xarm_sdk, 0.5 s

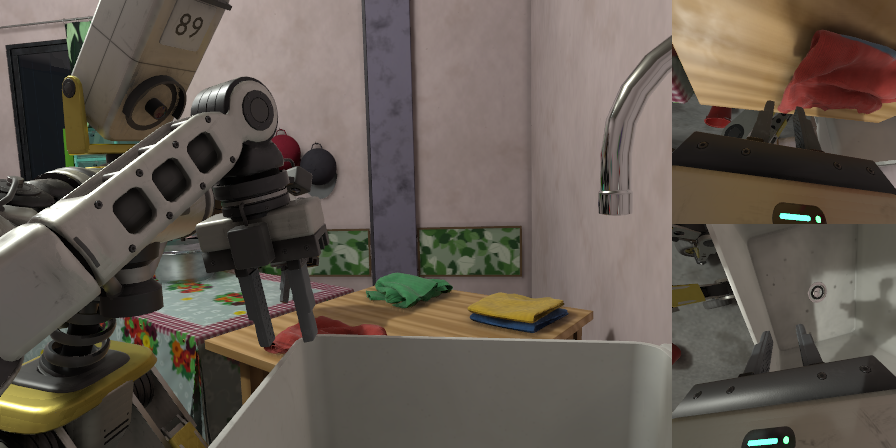R 367 -218 236, 14 10 -98, 99 4 15, 34. L 129 439 90, 1 -50 -87, 92 -33 20, 28. Base. Camera 554 -700 400, -26 96 -12, 97 26 -5
right.set_servo_cartesian([367.3, -217.7, 236.4, 171.6, -5.6, 93.1])
right.set_gripper_position(261)
left.set_servo_cartesian([128.6, 439.1, 90.3, 167.1, 27.0, 64.4])
left.set_gripper_position(215)
base.move(0.0, 0.0, 0.0)

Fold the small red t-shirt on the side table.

right.set_servo_cartesian([368.2, -215.6, 236.5, 171.6, -5.6, 93.6])
left.set_servo_cartesian([159.5, 429.1, 90.4, 167.2, 27.0, 60.5])
base.move(0.0, 0.0, 4.0)
